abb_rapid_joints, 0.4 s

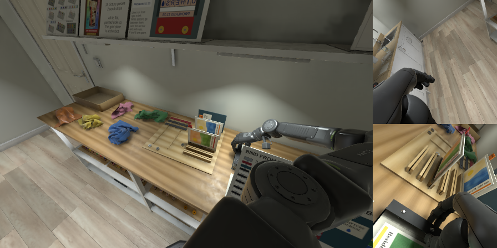R joints 85 121 -114 98 127 -39 -67, 182 -593 59, -2 -1 -100, 95 32 -2, 17, tips 15 30 124, 24 62 126, 6 62 126, -10 43 56, -22 42 51. L joints 100 94 -61 141 83 -105 70, 275 380 344, 0 0 -100, -87 -50 0, 96, tips 15 12 123, 21 -106 124, 4 -106 125, -13 -107 122, -28 -104 102. Torso joints 377. Base. Head -43 39. Camera 51 -60 621, 57 -53 -62, -68 -73 0
T_ROB_R: MoveAbsJ [84.8,120.6,-114.5,97.7,126.5,-39.0,-67.3], vmax, fine, tool0;
T_ROB_R: g_MoveTo 17.4;
T_ROB_R: Set_thumb [14.8,29.6,124.2];
T_ROB_R: Set_index [23.6,61.7,125.8];
T_ROB_R: Set_middle [6.2,62.2,125.9];
T_ROB_R: Set_ring [-9.8,42.7,56.1];
T_ROB_R: Set_little [-21.9,41.9,51.2];
T_ROB_L: MoveAbsJ [100.3,93.9,-61.5,141.0,83.1,-105.1,70.4], vmax, fine, tool0;
T_ROB_L: g_MoveTo 96.0;
T_ROB_L: Set_thumb [15.1,12.0,123.1];
T_ROB_L: Set_index [21.1,-105.7,124.2];
T_ROB_L: Set_middle [4.0,-106.2,125.3];
T_ROB_L: Set_ring [-12.5,-106.9,121.5];
T_ROB_L: Set_little [-28.1,-104.4,102.2];
Set_torso [377.3];
Set_base [0.0,0.0,0.0];
Set_head [-43.2,38.5];

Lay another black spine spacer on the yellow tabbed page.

T_ROB_R: MoveAbsJ [85.1,120.5,-114.8,97.3,126.7,-39.0,-67.7], vmax, fine, tool0;
T_ROB_R: g_MoveTo 2.5;
T_ROB_R: Set_thumb [16.5,42.1,121.4];
T_ROB_R: Set_index [22.7,55.4,124.0];
T_ROB_R: Set_middle [6.0,55.4,122.6];
T_ROB_R: Set_ring [-9.8,42.9,55.9];
T_ROB_R: Set_little [-21.3,41.0,52.0];
Set_head [-43.0,38.5];
